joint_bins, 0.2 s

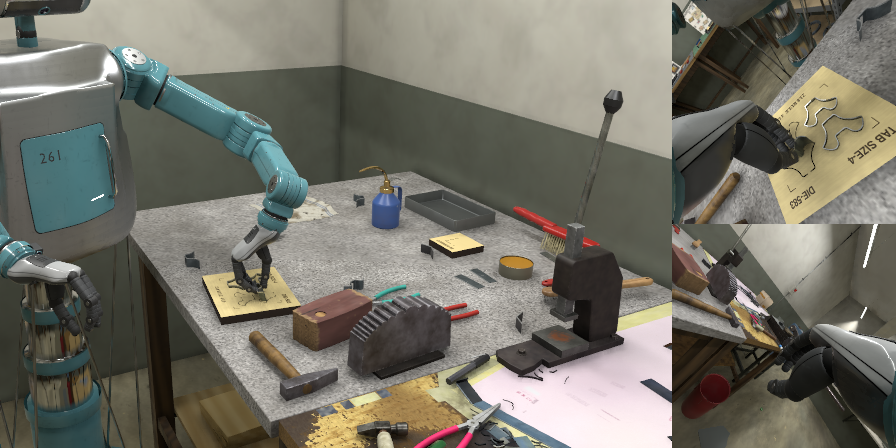R joints -3 51 -25 135 -7 -52 50, 425 -238 143, 47 1 -88, 87 19 46, 24, tips 15 27 125, 24 67 125, 7 66 125. L joints 58 36 -69 79 88 -82 -93, 437 199 46, 14 14 -98, 61 77 20, 4, tips 15 -34 124, 23 -54 126, 6 -54 126. Torso joints 410. Base. Camera 1326 -905 717, -50 79 -35, 84 54 2

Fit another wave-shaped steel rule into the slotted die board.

128 128 128 128 128 128 128 62 128 128 128 128 128 128 128 128 128 128 129 128 130 128 128 129 0 128 128 128 128 128 128 128 128 128 128 128 128 128
